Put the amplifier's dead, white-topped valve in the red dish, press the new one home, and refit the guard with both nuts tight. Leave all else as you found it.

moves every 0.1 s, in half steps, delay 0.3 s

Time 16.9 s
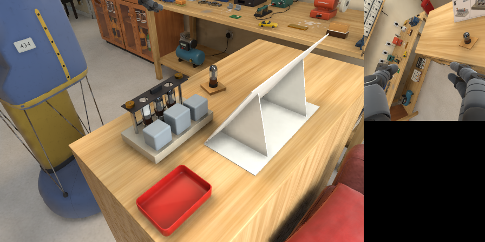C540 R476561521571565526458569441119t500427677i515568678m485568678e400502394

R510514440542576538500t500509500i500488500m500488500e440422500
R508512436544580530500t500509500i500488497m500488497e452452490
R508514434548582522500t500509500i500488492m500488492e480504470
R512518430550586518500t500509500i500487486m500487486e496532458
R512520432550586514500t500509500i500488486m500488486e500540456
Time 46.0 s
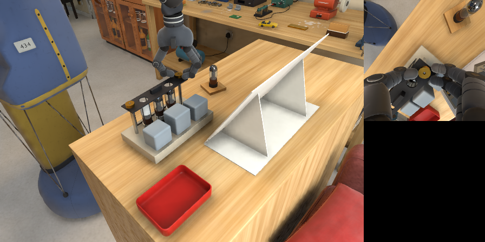C540 R491611443500600500600500491025t500475658i515523660m485523660e399511385

Ri500495500m500495500
Ri500495500m500495500
Rt500503499i500499499m500499499
Rt500507497i500498498m500498498
Rt500510496i500496497m500496497
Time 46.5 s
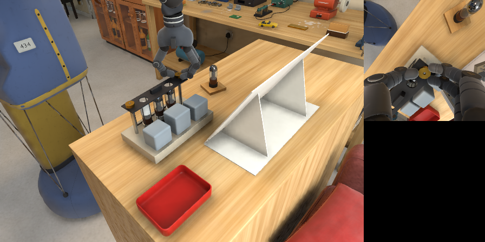C540 R491612444500600500600500491018t500475659i515516660m485516660e399508387

R500498502500488500500i500495497e500494506
R500498502500470500500t500509496i500493497m500494497
R500498504500442500500
R502498502500416500500
R502498504500402500500
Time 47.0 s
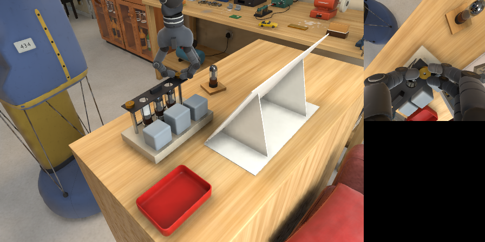C540 R491612444500600500600500501015t500478658i515516659m485516659e398506387

R500498504498402500500e496474520
R500498504500400500500
R500498504500402500500e494470522
R500498502500400500500
R500496504500398500500
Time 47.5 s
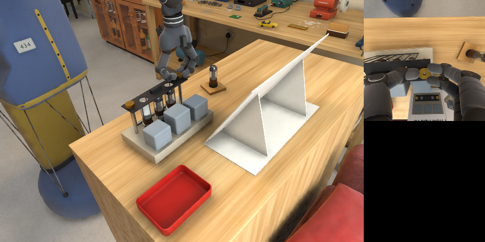C540 R491612444500600500564500577015t500478658i515516659m485515659e396500391

R500498504500400500500e494468530
R498498504498400500500
R498496504498396500500
R500498504500396500500e494468532
R498498504500396500500
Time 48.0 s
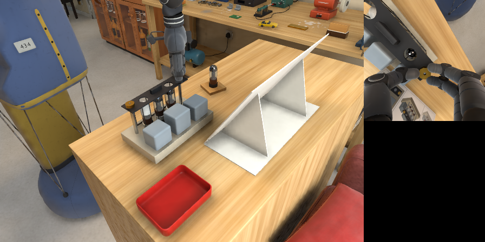C540 R491612444500600500475500597015t500478658i515516659m485515659e394490399

R498496504500396500500
R498496504500398500500e494472540
R498498504500396500500
R498496502500392500500
R498496502500390500500e494470548
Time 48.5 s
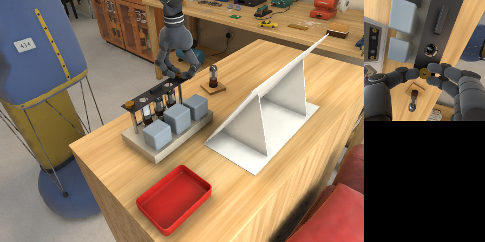C540 R491612444500600500405500532015t500478658i515516660m485515659e391481409

R498498502500392500500
R498496502500390500500
R498496502500390498500e496476550
R498496502502392498500
R500496502500392500500
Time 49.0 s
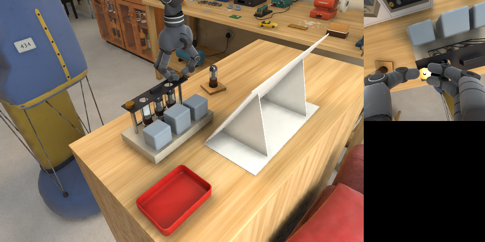C540 R491612444499600500424499435015t500478658i515516660m485515659e389472422

R500498502500396500500e502486556
R500496502500402500500
R500496502500404500500e502496534
R500496502500404500500e504502510
R500498502500414500500e506504498
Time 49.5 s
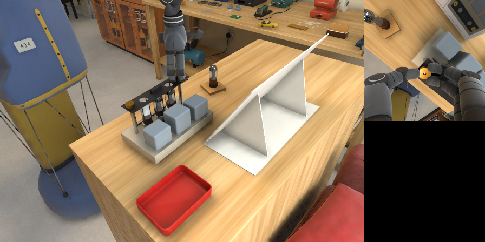C540 R491612444500600500512500401014t500479658i515516660m485515659e388466437

R500498502500450500500
R500496502500484500500
hold
hold
R500498502500504500500t500506498i500495498m500496499e506510486
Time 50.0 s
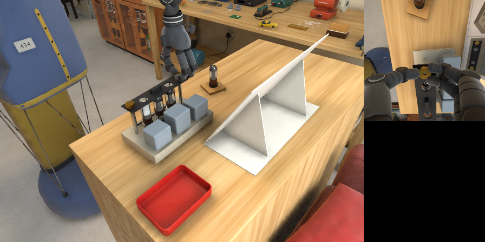C540 R491612444501600500565499424014t500479658i515516660m485516659e387465439

R500498502500510500500t500502499i500499499m500499499e508514472
R500498502500526500500t500499500i500501500m500501500e510520450
R500498502500544500500t500498500i500502500m500502500e512528432
R500498502500572500500t500497500i500503500m500503500
R500498502500596500500t500496500i500506500m500505500
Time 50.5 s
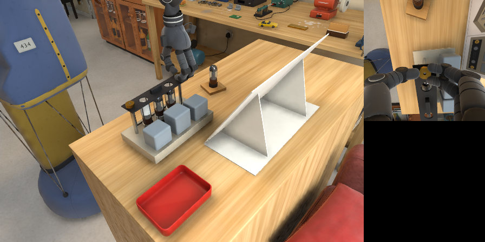C540 R491612444501600500558500419016t500478658i515517660m485517660e388467433

R500498504500606500500t500496500i500507500m500506500
R500498504500608500500i500505500
R498500502498608500500t500501500i500502500
R498500502498608502500
R500498504500608500500
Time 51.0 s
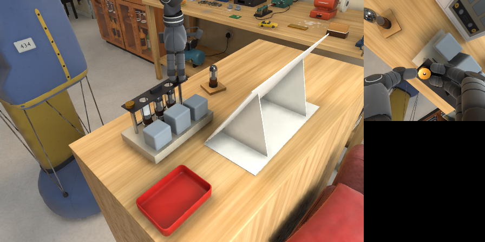C540 R491611444501600500476501403028t500472658i515524660m485523660e389475416

R500498504500606500500
R500498502500606500500e516538466
R500498504498604500500
R500498504498604500500
R500498502500602500500
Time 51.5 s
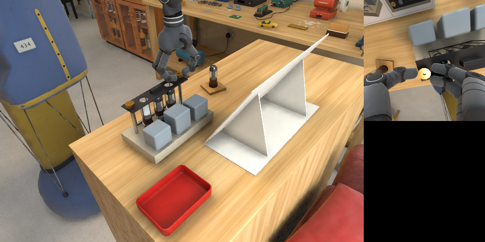C540 R491612444501600501405501469027t500474658i515524660m485524660e392484404

R498500502500602500500e516538472
R498500502500602500500
R500498504500596500500e512524488
R500498504500588502500
R500496504498586502500e512524490
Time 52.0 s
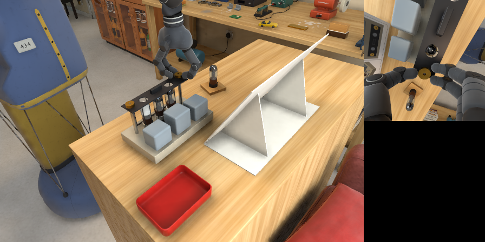C540 R491611444501600500421501562027t500474658i515524660m485524660e394494395

R500500504500590500500
R500500502500594500500e510534480
R498498502500598500500
R500496502498598500500
R500498502498598500500e512532486
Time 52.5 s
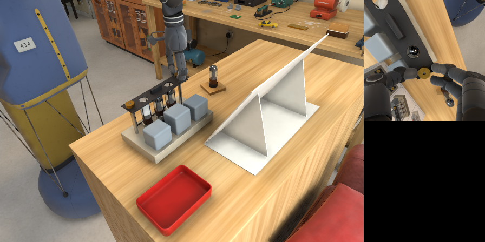C540 R491612444500600500496500600027t500474658i515524660m485524660e396501391

R500500504500596500500
R498498504500598500500
R498500502500598500500e510530490
R500498502500596500500
R500498504500592500500e508518496
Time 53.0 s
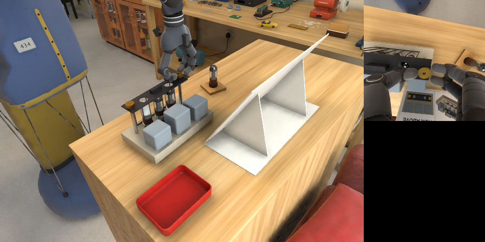C540 R491612444500600500577500564027t500474658i515524660m485524660e399509386

R500498502498584500500e502494506
R500496504498556500500
R498496504500522500500
hold
hold
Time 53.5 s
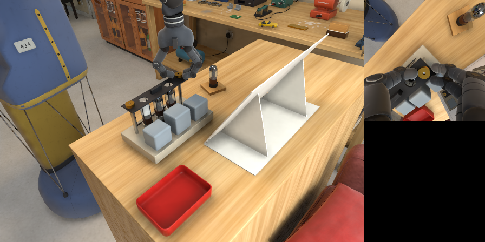C540 R491611444500600500600500492027t500474658i515524660m485524660e400511386

Rt500503500i500498500m500498500
Rt500506500i500495500m500495500e500492506
R500500504e498484510
Rt500499500i500495500m500495500e498490508
Ri500495500m500495500
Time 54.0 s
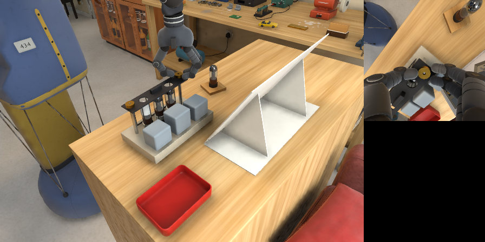C540 R491612443500600500599500490023t500476659i515522660m485522660e399510386

Ri500495500m500495500
R500498502i500495500m500495500
R498498502500488500500t500502500i500500499m500500499e500492504
R498498502500470500500t500505498i500498498m500499498
R498498504500442500500t500508497i500496498m500497498
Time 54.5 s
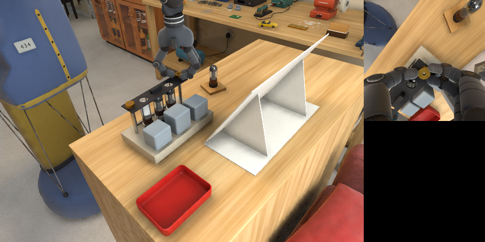C540 R491612444500600500599500490018t500475659i515516660m485515660e399508387

R498498504500416500500t500508496i500495497m500495498
R500498504500404500500t500508497i500494498m500494498
R500498502500400500500i500493498e494474518
R500496502500400500500
R500496502500400500500
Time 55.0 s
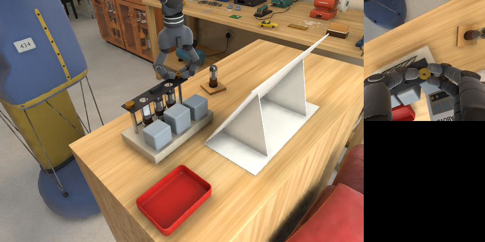C540 R491612444500600500588500547015t500477658i515516659m485515659e397503389

R500498502500402500500e494472522
R498498502500400500500
R498498502500400500500e492468528
R500498502500398500500
R498498502500398500500
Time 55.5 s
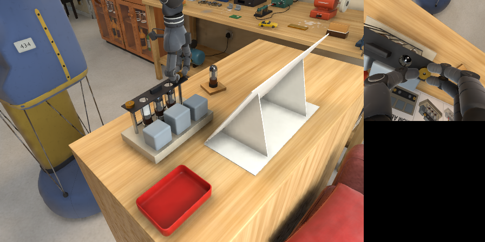C540 R491612444500600500513500599015t500478659i515515660m485515660e395494395

R498498502500396500500e492468532
R500498502500396498500
R500496502500396498500
R498496502500394500500e494468542
R498498502500396500500
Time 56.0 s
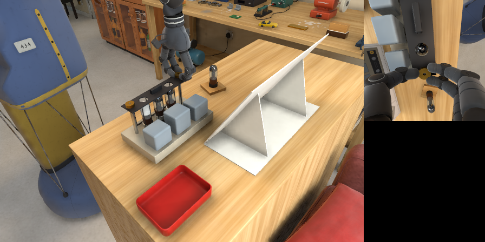C540 R491612444500600500426500567015t500478658i515515660m485515659e392485404

R500498502500398500500
R498498502500396500500e494470546
R500498502500392498500
R500496502500392500500
R500496502500390500500e496478554
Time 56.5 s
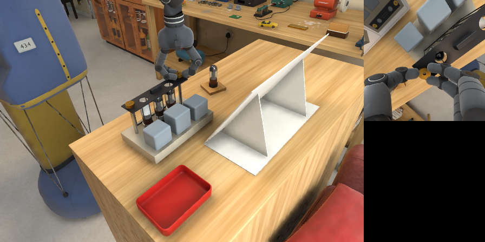C540 R491612444500600500403500474015t500478659i515515660m485515660e390476416

R500496502500392500500
R498496502500390500500
R500498504502394500500
R500498504502398500500
R498498502500400500500
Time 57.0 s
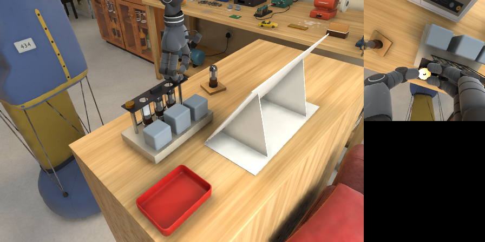C540 R491612444500600499473499404015t500478659i515515660m485515660e388468431

R498496502500404500500e504496520
R500496504500414500500e506504494
R500494502500450500500
R498494502500484500500e502508484
hold
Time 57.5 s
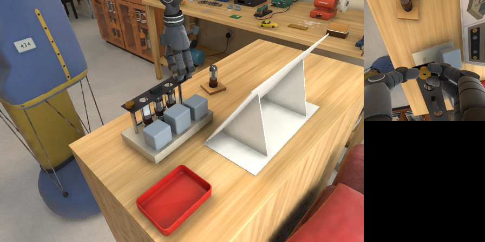C540 R491611444500600500560499420015t500478658i515515660m485515660e388466439

R500496502
Ri500493496
hold
R498496502
R498486502e502502490
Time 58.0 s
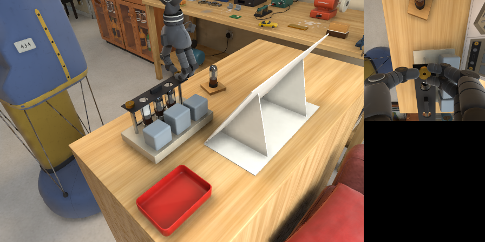C540 R491611444500600500565500424015t500478659i515515660m485515660e387466437

R500472502500504500500e496502480
R506456496500516500500e494506462
R516450484500528500500e500516442
R540462458500542500500e524538432
R562484436500554500500e546564432
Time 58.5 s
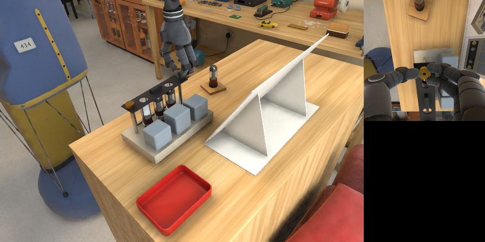C540 R491605444500600500561499421014t500478659i515515660m485515660e385466433

R568512430500560500500e558580438
R558534440498556500500e560588442
R532558466498538500500e552580450
R510578492498520500500e544576452
R500576504e536562464
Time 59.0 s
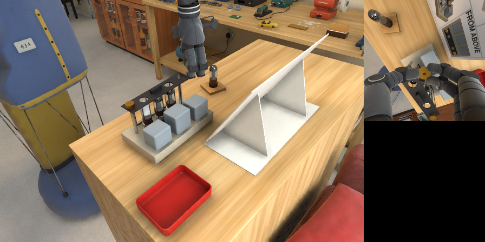C540 R505604428500600501519501402014t500478659i515515660m485515660e394481414

R498562504498502500500e526546480
R498544504
R500528504
R500512502
hold
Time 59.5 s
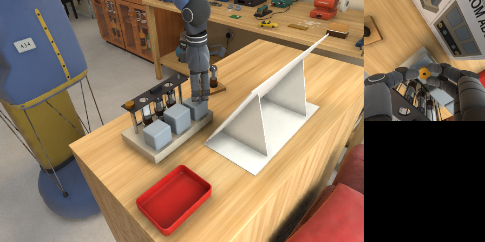C540 R506622426499600500509500400014t500478659i515515660m485515660e401495406

hold
Rm500496499
R500498502t500503498i500497498m500498499
Rt500499500i500500501m500500499
Rt500498500i500501500m500501500
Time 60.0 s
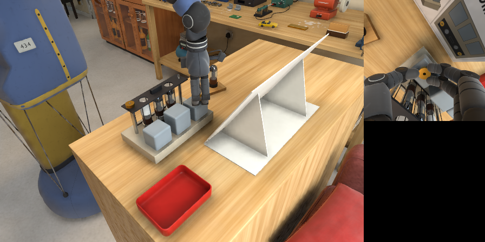C540 R507624426500600500509500400014t500478659i515515660m485515660e402495405

Rt500497500i500503500m500503500
Rt500497500i500504499m500504500
Rt500492500i500512499m500512500
Rt500494500i500511500m500511500
Rt500497500
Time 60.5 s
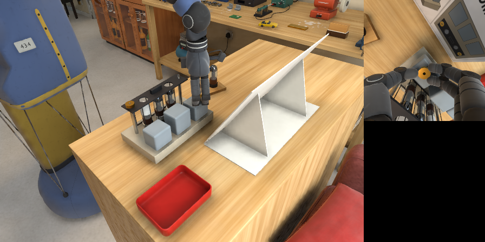C540 R507624426500600500509500400021t500474659i515518660m485518660e402496405

Ri500503500
Rt500501500
hold
hold
R500488502
R500472502
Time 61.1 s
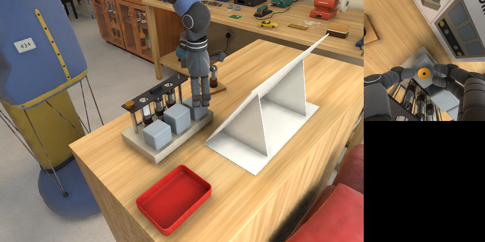C540 R507624426500600500509500400036t500470659i515528660m485529660e402496405

R498448504
R498426504
R498416502500520500500
R496426502500550500500
R492444500500574500500
R486464496498590500500
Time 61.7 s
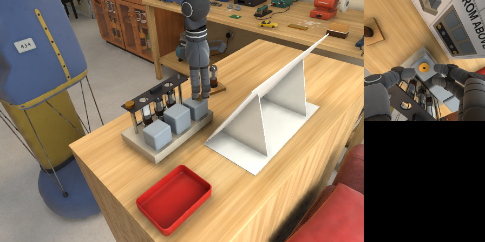C540 R507611426500600500507500400036t500470659i515529660m485529660e398489408

R476480492500596502500
R468490490500598502500
R462494486500598500500
R462498488500596500500
R460498488500596502500e486524454
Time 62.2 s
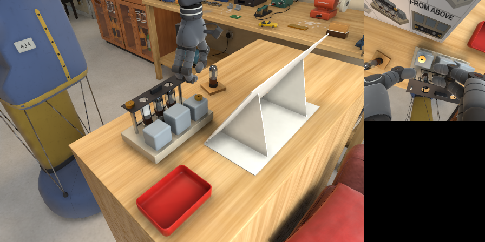C540 R502601424500600500435501424036t500470659i515529660m485529660e394491397

R460500488500596502500
R462496488500594502500
R462498486500592502500
R462500486500594502500
R462498486500594502500e482522462
